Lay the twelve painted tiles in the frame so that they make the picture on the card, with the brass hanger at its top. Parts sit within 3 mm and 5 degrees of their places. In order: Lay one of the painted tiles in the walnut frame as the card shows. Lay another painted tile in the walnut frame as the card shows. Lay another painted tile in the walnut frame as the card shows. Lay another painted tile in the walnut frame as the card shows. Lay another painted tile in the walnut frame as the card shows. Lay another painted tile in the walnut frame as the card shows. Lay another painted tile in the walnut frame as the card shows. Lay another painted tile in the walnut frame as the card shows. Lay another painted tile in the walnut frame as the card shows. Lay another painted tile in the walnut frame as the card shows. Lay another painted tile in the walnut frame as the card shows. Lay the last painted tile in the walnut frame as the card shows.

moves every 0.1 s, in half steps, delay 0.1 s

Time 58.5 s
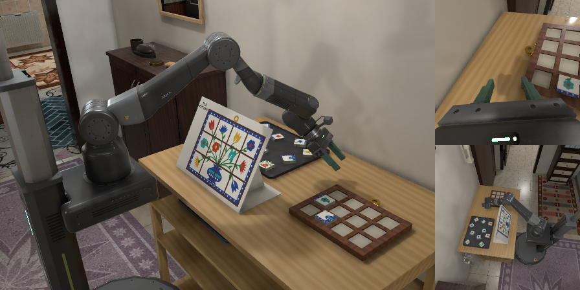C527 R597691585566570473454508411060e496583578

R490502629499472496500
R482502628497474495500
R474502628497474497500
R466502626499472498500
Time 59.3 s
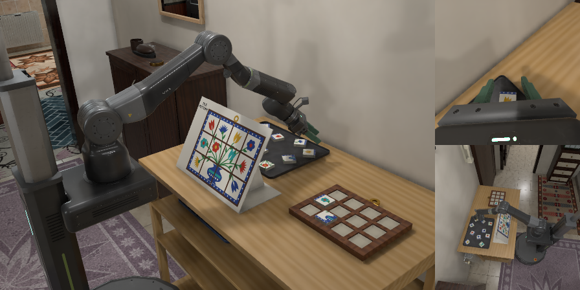C527 R586692643574567501496506400060e488586604

R432510609496474501500
R425514605496472501500
R419518597496472501500
R421520583495476503500
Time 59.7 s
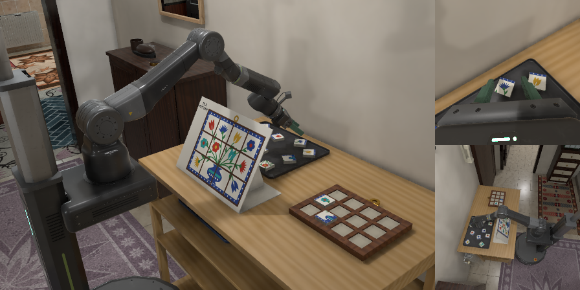C527 R573694664572568512514503401060e483586612

R427522570497480503500
R441524551497484503500
R456524535497488503500
R476520518
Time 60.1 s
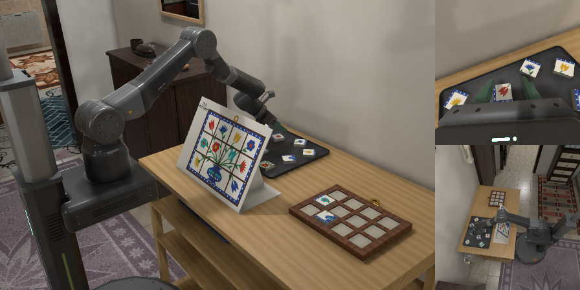C527 R556699680568570522530500405060e476587621

R489516507499496502500
R496508501
hold
R499500498
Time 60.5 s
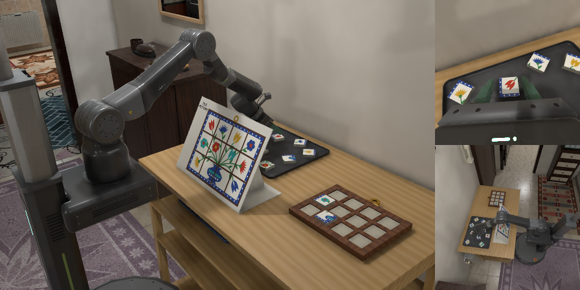C527 R554701682567571523532500405060e476588622

hold
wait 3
R499502496
hold
hold
